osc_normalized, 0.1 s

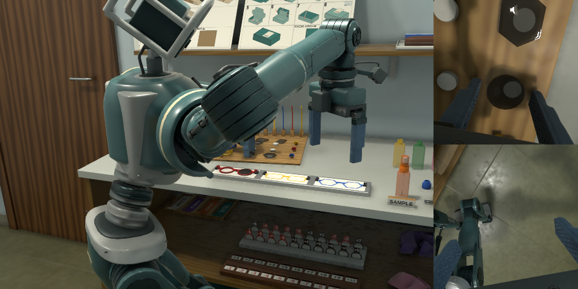R 252 -386 1087, 0 0 -100, -2 -100 0, 110. L 473 335 828, 0 0 -100, -74 -68 0, 58. Base. Camera -291 -1014 1365, 40 86 -31, 90 -44 -5

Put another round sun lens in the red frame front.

[0.000, 0.000, 0.000, 0.000, 0.000, 0.000, -1.00, -0.005, -0.003, 0.000, 0.000, 0.000, 0.000, 0.30, 0.000, 0.000, 0.000]
